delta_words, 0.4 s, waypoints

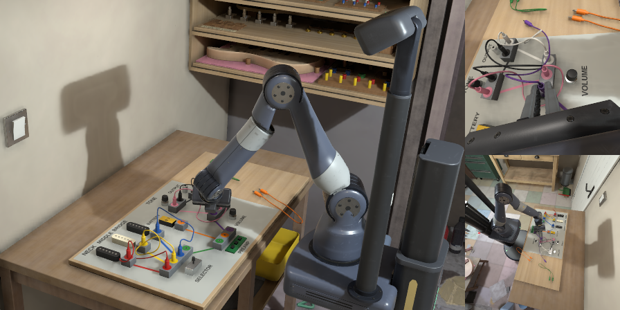R -9 963 1668, 6 71 70, 100 0 -9, 11. Base. Camera 1035, 2 43 90, 100 -5 0

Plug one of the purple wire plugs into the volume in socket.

R down 8 tipaway 0 close 11 B500500500
